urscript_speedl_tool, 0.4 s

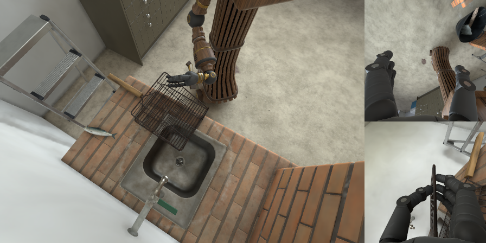R -52 733 477, -91 -32 -26, -39 89 25, 2, tips 0 8 140, 23 29 146, 0 27 146, -23 26 146. L 859 403 616, 0 100 0, -97 0 -25, 126, tips 0 76 145, 23 -74 147, 0 -74 147, -23 -74 147. Camera 874, 0 95 32, 100 0 0

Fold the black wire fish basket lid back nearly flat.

speedl(in_tool([-0.012, -0.156, -0.013, 0.42, 0.00, -0.43]), a=5) # right
rq_move(255) # right
set_thumb([0.000, 0.000, 0.000]) # right
set_index([0.000, 0.000, 0.000]) # right
set_middle([0.000, 0.000, 0.000]) # right
set_ring([0.000, 0.000, 0.000]) # right
speedl(in_tool([0.000, 0.000, 0.000, 0.00, 0.00, 0.00]), a=5) # left
rq_move(0) # left
set_thumb([0.000, 0.000, 0.000]) # left
set_index([0.000, 0.000, 0.000]) # left
set_middle([0.000, 0.000, 0.000]) # left
set_ring([0.000, 0.000, 0.000]) # left
